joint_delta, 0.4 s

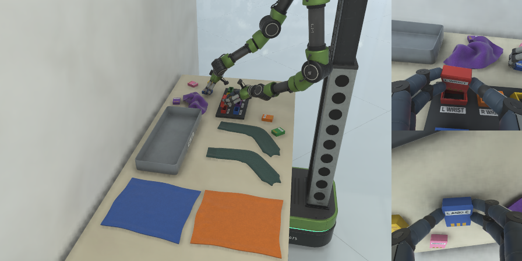R joints -16 22 37 -50 -69 -30, 588 -181 21, 41 -8 -91, 19 98 0, 37, tips 0 -26 145, 12 29 146, -12 27 147. L joints -33 -18 77 141 -15 -39, 443 45 95, 90 0 -43, 0 -100 0, 34, tips 0 26 145, 12 -28 147, -12 -23 146. Torso joints 828. Base. Camera 151 1810 1080, 22 -80 -55, -97 -23 -4

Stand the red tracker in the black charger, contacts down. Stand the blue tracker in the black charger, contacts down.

R500501496498500501485t500515496i500491498m500482494 L478501537289588760485t500490498i500513496m500504499 B500500500
